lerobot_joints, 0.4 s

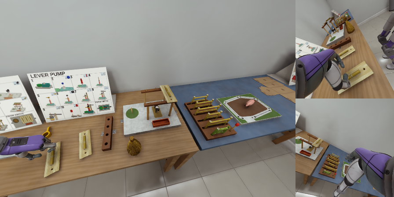R joints -4 83 91 121 102 -115 27, 273 -400 472, 0 0 -100, 100 0 0, 96, tips 15 -12 123, 21 106 124, 4 106 125, -13 107 122. L joints 92 99 -107 93 140 -47 -99, 297 462 57, 0 0 -100, -50 86 0, 11, tips 18 -28 106, 18 -66 108, 6 -43 74, -10 -40 66. Torso joints 461. Base. Head 0 45. Camera 154 0 550, 71 0 -70, 0 -100 0
{"right_j1.pos": -3.8, "right_j2.pos": 82.7, "right_j3.pos": 90.8, "right_j4.pos": 121.1, "right_j5.pos": 102.1, "right_j6.pos": -114.7, "right_j7.pos": 26.6, "right_grip.pos": 100, "right_thumb_x.pos": 14.9, "right_thumb_y.pos": -12.0, "right_thumb_z.pos": 123.1, "right_index_x.pos": 21.1, "right_index_y.pos": 105.7, "right_index_z.pos": 124.2, "right_middle_x.pos": 3.9, "right_middle_y.pos": 106.3, "right_middle_z.pos": 125.3, "right_ring_x.pos": -12.6, "right_ring_y.pos": 106.7, "right_ring_z.pos": 121.6, "left_j1.pos": 91.7, "left_j2.pos": 98.8, "left_j3.pos": -106.7, "left_j4.pos": 93.3, "left_j5.pos": 139.9, "left_j6.pos": -47.5, "left_j7.pos": -98.5, "left_grip.pos": 12, "left_thumb_x.pos": 17.6, "left_thumb_y.pos": -28.2, "left_thumb_z.pos": 106.4, "left_index_x.pos": 17.8, "left_index_y.pos": -65.8, "left_index_z.pos": 107.6, "left_middle_x.pos": 6.3, "left_middle_y.pos": -43.1, "left_middle_z.pos": 73.8, "left_ring_x.pos": -9.8, "left_ring_y.pos": -40.0, "left_ring_z.pos": 65.8, "t1.pos": 460.6, "forward.pos": 0.0, "left.pos": 0.0, "turn_left.pos": 0.0, "pan.pos": 0.1, "tilt.pos": 44.7}

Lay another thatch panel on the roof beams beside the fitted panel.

{"right_j1.pos": -3.9, "right_j2.pos": 82.7, "right_j3.pos": 90.7, "right_j4.pos": 121.2, "right_j5.pos": 102.0, "right_j6.pos": -114.6, "right_j7.pos": 26.6, "right_grip.pos": 100, "right_thumb_x.pos": 14.9, "right_thumb_y.pos": -12.0, "right_thumb_z.pos": 123.1, "right_index_x.pos": 21.1, "right_index_y.pos": 105.6, "right_index_z.pos": 124.3, "right_middle_x.pos": 3.9, "right_middle_y.pos": 106.3, "right_middle_z.pos": 125.3, "right_ring_x.pos": -12.6, "right_ring_y.pos": 106.7, "right_ring_z.pos": 121.6, "left_j1.pos": 91.1, "left_j2.pos": 97.5, "left_j3.pos": -108.0, "left_j4.pos": 91.9, "left_j5.pos": 141.3, "left_j6.pos": -46.6, "left_j7.pos": -100.4, "left_grip.pos": 12, "left_thumb_x.pos": 17.5, "left_thumb_y.pos": -28.4, "left_thumb_z.pos": 106.4, "left_index_x.pos": 17.9, "left_index_y.pos": -66.6, "left_index_z.pos": 107.6, "left_middle_x.pos": 6.3, "left_middle_y.pos": -43.2, "left_middle_z.pos": 73.1, "left_ring_x.pos": -9.8, "left_ring_y.pos": -40.0, "left_ring_z.pos": 65.1, "t1.pos": 460.7, "forward.pos": 0.1, "left.pos": 0.1, "turn_left.pos": 0.0, "pan.pos": 0.0, "tilt.pos": 44.7}
